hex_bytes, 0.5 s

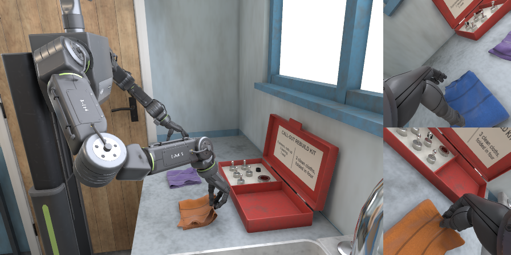R 49 468 714, -27 96 -3, 96 27 10, 0, tips 13 32 106, 17 45 106, 3 44 107, -10 39 102, -23 40 92. L -93 432 1199, 0 100 0, -99 0 -10, 81, tips 12 10 103, 18 -89 104, 3 -89 105, -11 -90 102, -23 -87 86. Base. Camera 514, -1 28 96, 100 5 0

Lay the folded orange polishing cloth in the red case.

7FF8B873286C8147F7FFF800800800800800800800800800800800800800800800800800800800800800000800800800800800800800800800800800800800800800800800800
